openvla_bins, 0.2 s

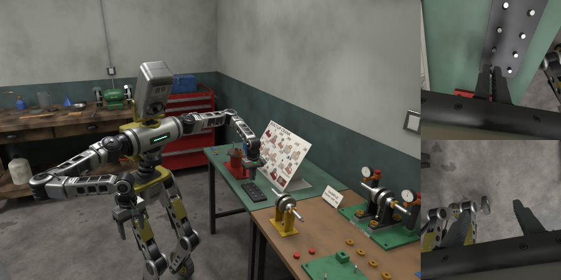R -294 343 1056, 2 92 39, -69 29 -66, 70. L 231 210 1541, 2 92 39, -95 14 -28, 6. Base. Camera 850, -2 -92 -39

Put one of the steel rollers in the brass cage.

128 128 128 128 128 128 162 125 97 127 128 128 128 13 128 128 128
